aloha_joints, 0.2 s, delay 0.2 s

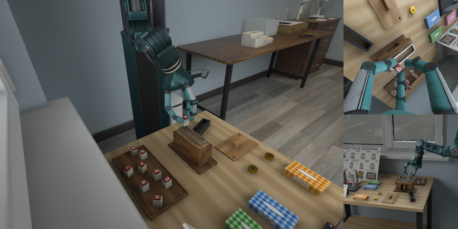R joints -24 5 96 30 -102 40, 418 223 133, 43 27 -86, 88 -36 32, 23, tips 0 -21 152, 16 9 151, -18 10 152. Torso joints 782. Base. Camera 943 224 470, -85 -8 -53, -8 100 -2
[-0.424, 0.094, 1.667, 0.527, -1.772, 0.701, 0.16, 0.000, -0.021, 0.152, 0.016, 0.009, 0.151, -0.018, 0.010, 0.152, 0.782, 0.000, 0.000, 0.000]

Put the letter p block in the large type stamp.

[-0.449, 0.085, 1.640, 0.480, -1.718, 0.700, 0.13, 0.000, -0.019, 0.151, 0.015, 0.009, 0.151, -0.016, 0.007, 0.151, 0.782, 0.000, 0.000, 0.000]
